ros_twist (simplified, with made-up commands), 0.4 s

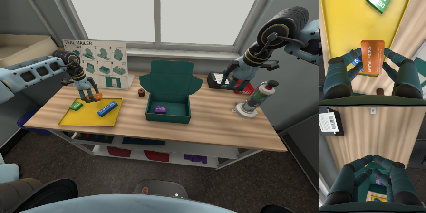R 508 -243 230, 26 0 -97, -97 0 -26, 0, tips 19 -6 131, 19 7 131, -19 5 130, -19 -8 130. L 521 431 83, 1 0 -100, 95 30 1, 42, tips 19 29 131, 19 -29 131, -19 -29 131, -19 29 131. Base. Head 6 50. Camera 130 8 521, 63 6 -77, 10 -100 0

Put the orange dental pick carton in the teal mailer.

right_twist: {linear: {x: 0.000, y: -0.001, z: 0.000}, angular: {x: 0.00, y: 0.00, z: 0.00}}
right_gripper: {position: 0.000}
right_thumb: {thumb_x: 0.000, thumb_y: 0.000, thumb_z: 0.000}
right_index: {index_x: 0.000, index_y: 0.000, index_z: 0.000}
right_middle: {middle_x: 0.000, middle_y: 0.000, middle_z: 0.000}
right_ring: {ring_x: 0.000, ring_y: 0.000, ring_z: 0.000}
left_twist: {linear: {x: -0.012, y: -0.222, z: 0.038}, angular: {x: 0.00, y: 0.01, z: -0.18}}
left_gripper: {position: 0.027}
left_thumb: {thumb_x: 0.000, thumb_y: 0.000, thumb_z: 0.000}
left_index: {index_x: 0.000, index_y: 0.000, index_z: 0.000}
left_middle: {middle_x: 0.000, middle_y: 0.000, middle_z: 0.000}
left_ring: {ring_x: 0.000, ring_y: 0.000, ring_z: 0.000}
cmd_vel: {linear: {x: 0.000, y: 0.000}, angular: {z: 0.000}}
head: {pan: 0.00, tilt: 0.00}
